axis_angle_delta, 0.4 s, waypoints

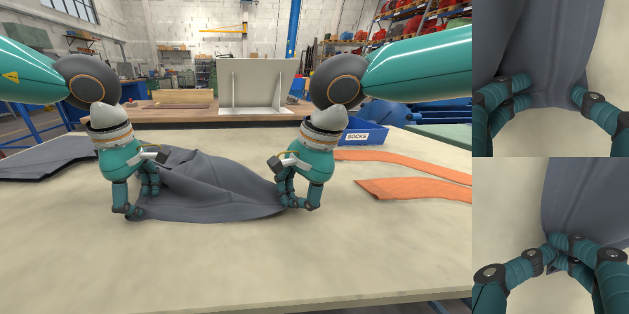R 466 -144 22, 14 6 -99, 92 37 16, 0, tips 0 -2 141, 12 6 144, -12 6 144. L 495 172 22, 13 -1 -99, -98 11 -14, 40, tips 0 29 145, 12 -27 147, -12 -27 147. Base. Head -4 27. Camera 199 -6 270, 89 -6 -45, -7 -100 0

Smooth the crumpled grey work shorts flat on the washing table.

right position: 0.0 0.0 0.0; thumb: 0.0 1.8 -1.1; index: 0.0 -1.7 -0.9; middle: 0.0 -1.8 -0.9
left position: -0.7 0.2 1.4; rotation: -0.05 0.23 0.97 7.0; gripper: 4.8; thumb: 0.0 0.5 -0.1; index: 0.0 0.2 -0.1; middle: 0.0 0.1 -0.1
base: 0.0 0.0 0.0
